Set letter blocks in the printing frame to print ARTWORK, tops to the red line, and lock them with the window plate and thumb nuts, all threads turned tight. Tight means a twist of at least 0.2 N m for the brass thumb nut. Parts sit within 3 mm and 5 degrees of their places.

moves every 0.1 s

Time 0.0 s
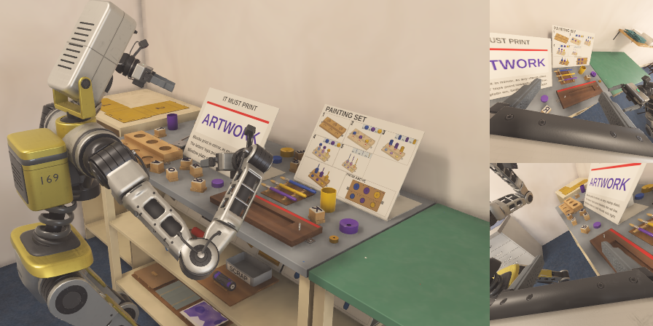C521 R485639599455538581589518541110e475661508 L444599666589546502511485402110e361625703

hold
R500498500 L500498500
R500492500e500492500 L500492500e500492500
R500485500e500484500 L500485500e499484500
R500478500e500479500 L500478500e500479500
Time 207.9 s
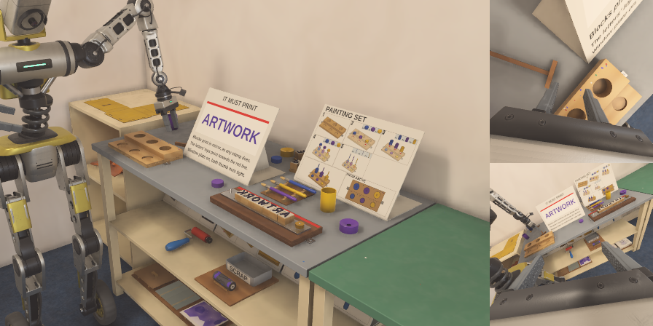C521 R338610613577538552549518414110e246632615 L427671779525597491466500406048e398548789

L510502531499471491500
L507501535500471491500
L505500539500471491500
L502499542501471491500
L499499544502471492500
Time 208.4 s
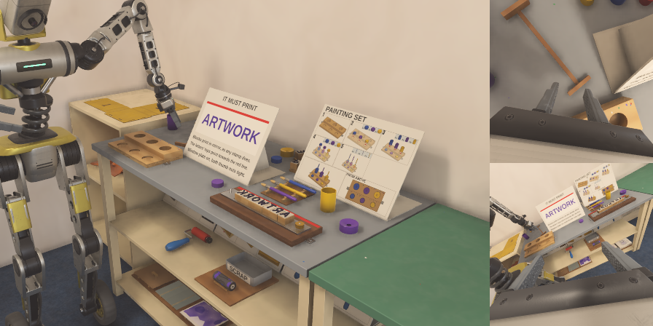C521 R338610613577538552549518414110e246632615 L431672798541591508520500402048e391551796

L495498546503471492500
L492496547504471492500
L492493546505471493500
L494489543506471494500
L498485538506471495500
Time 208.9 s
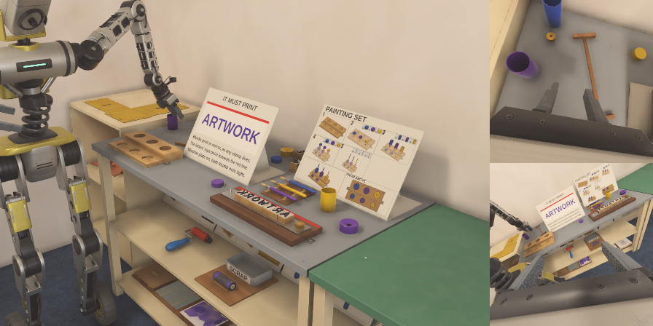C521 R338610613577538552549518414110e246632615 L427668822541583537568500426048e390552797

L500482533505471496500
L499480530505471497500
L496480527506471498500e522492477
L495483524506472498500
L498490523505476498500
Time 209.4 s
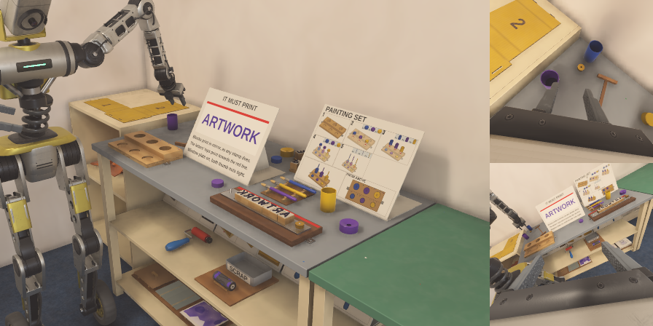C521 R338610613577538551548518414110e246632615 L426658838519576562596500471048e401548786

L507505524504483499500
L517520526502491500500
L524530529501496500500
L528534530
L528536530
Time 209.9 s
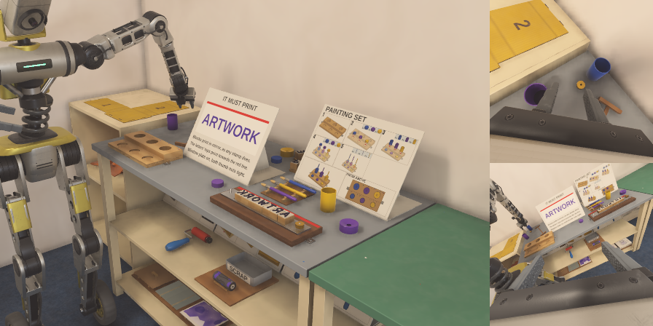C521 R338610613577538552548518414110e246632615 L435669853508574567599500488048e413566784

L528534528
L523527523
L517518515
L509509508
hold
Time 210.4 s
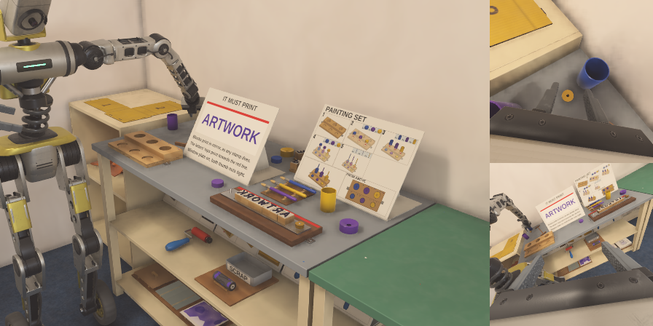C521 R338610613577538552548518414110e246632615 L445681863508574567599500488048e414586788

hold
hold
hold
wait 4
L501500499
hold
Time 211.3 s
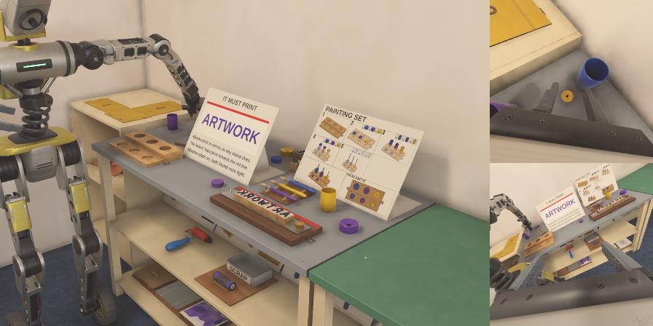C521 R338610613577538552548518414110e246632615 L445681863508574567599500488048e414586788

hold
hold
L499507499
L498514498
L497518498
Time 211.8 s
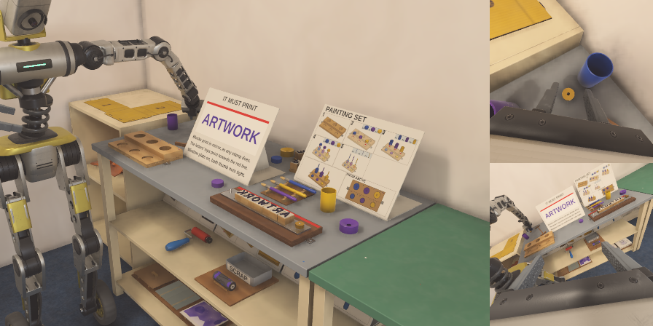C521 R338610613577538552548518414110e246632615 L445685862508574567599500488048e414588788

L499516499500501500500
L499514499
L500512499
L500508500
L500505500
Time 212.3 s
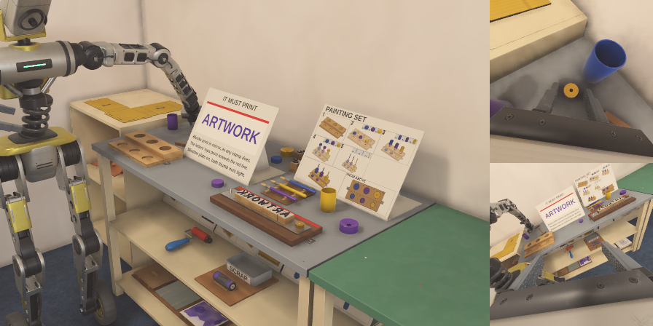C521 R338610613577538552548518414110e246632615 L444692862509574567599500487048e413595788

hold
L500501500
hold
L500500500500500500460
L500500500500500500460
L500500500500500500460
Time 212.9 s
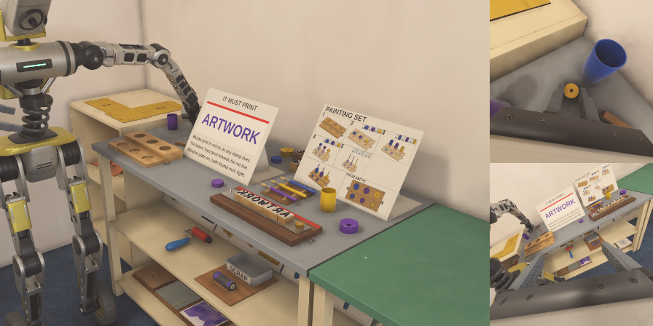C521 R338610613577538552548518414110e246632615 L445692862509574567599500487025e413596788

L500500500500500500490
L500500500500500500490
L500500500500500500490
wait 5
L499491500
L499479500
L500463501
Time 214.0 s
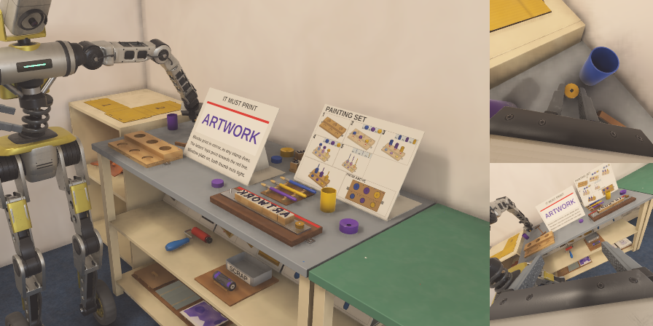C521 R338610613577538552548518414110e246632615 L444688862509574567599500487025e414591788

L499454500500499500500
L493453498500497500500
L484461495500494501500
L469475492500488501500
L457488488500483500500
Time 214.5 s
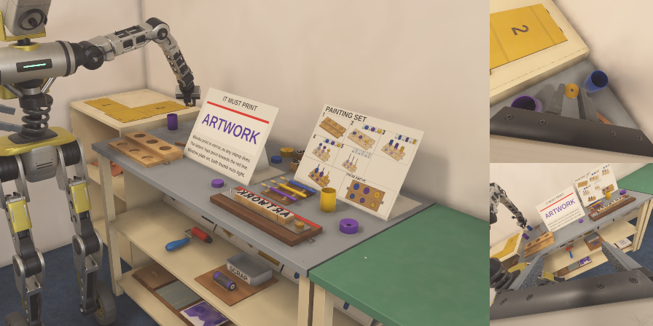C521 R338610613577538552548518414110e246632615 L437667860502574567600500496025e414570785

L449495483500480500500
L447498479500479500500
L446499477500478500500
L447499475500478501500
L448499472500478501500
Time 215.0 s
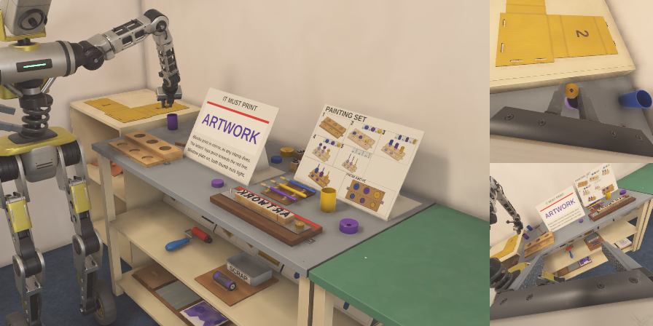C521 R338610613577538551548518414110e246632615 L407665848475574563593500537025e414561781

L449500470500479501500
L450500467500479500500
L451499465500478500500
L455499464500479500500
L459499465500480500500
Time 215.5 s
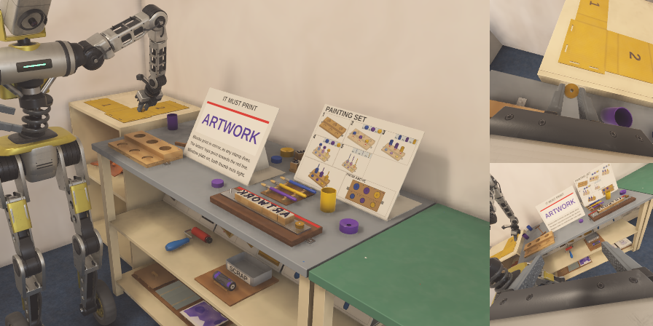C521 R338610613577538551548518414110e246632615 L382665830454574549572499569025e413557779

L468500471499484501500
L479500479499489501500
L490500489500494500500
L497500496
hold
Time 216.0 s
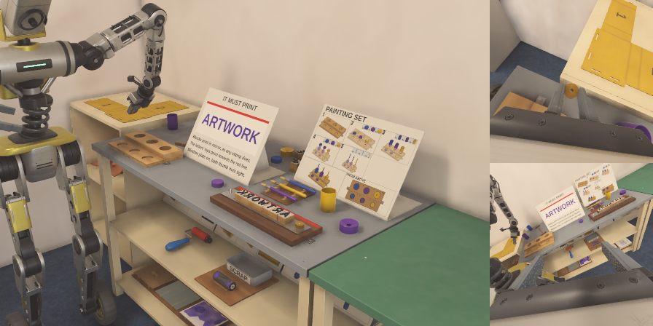C521 R338610613577538552548518414110e246632615 L374665822447574542561500579025e413556779

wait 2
B503500500
B509500500
B515500500
B521500500
B527500500
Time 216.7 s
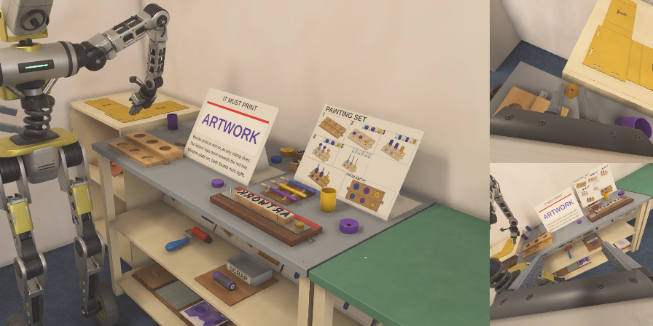C521 R341610609577538551548518414110e250632610 L377665819447574542562500579025e416556774

B532500500
B537500501
B543500501
B548500500
B552500500
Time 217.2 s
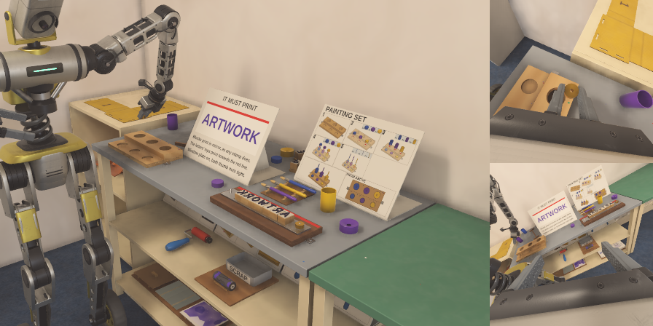C521 R355610593577538552549518414110e264632594 L391665802447574541561500579025e430556758

B556500500
B560500501
B564500501
B567500501
B569500500
